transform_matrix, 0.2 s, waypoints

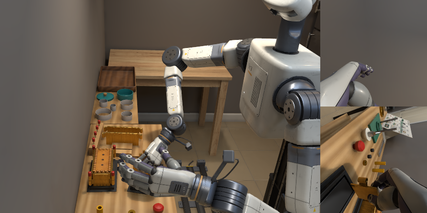R 484 -89 104, 63 -17 -76, 23 97 -3, 0, tips 16 42 124, 21 56 124, 4 57 125, -12 60 122, -28 63 109. L 518 317 474, 52 -85 3, -84 -52 -19, 96, tips 15 12 123, 21 -106 124, 4 -106 125, -13 -107 122, -28 -104 102. Base. Camera 575 958 953, -12 -87 -47, -99 11 6
right matrix: -0.739 0.233 0.632 0.484 0.160 0.972 -0.171 -0.089 -0.654 -0.026 -0.756 0.104; gripper: 0.000; thumb: 0.016 0.042 0.124; index: 0.021 0.056 0.124; middle: 0.004 0.057 0.125; ring: -0.012 0.060 0.122; little: -0.028 0.063 0.109
left matrix: -0.177 -0.836 0.520 0.518 -0.070 -0.516 -0.854 0.317 0.982 -0.187 0.033 0.474; gripper: 0.096; thumb: 0.015 0.012 0.123; index: 0.021 -0.106 0.124; middle: 0.004 -0.106 0.125; ring: -0.013 -0.107 0.122; little: -0.028 -0.104 0.102
base: 0.000 0.000 0.000

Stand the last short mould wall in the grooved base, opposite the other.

right matrix: -0.738 0.238 0.632 0.480 0.167 0.971 -0.170 -0.074 -0.654 -0.020 -0.756 0.087; thumb: 0.017 0.058 0.118; index: 0.021 0.044 0.119; middle: 0.004 0.056 0.125; ring: -0.012 0.057 0.121
left matrix: -0.177 -0.836 0.519 0.518 -0.070 -0.516 -0.854 0.317 0.982 -0.187 0.033 0.474
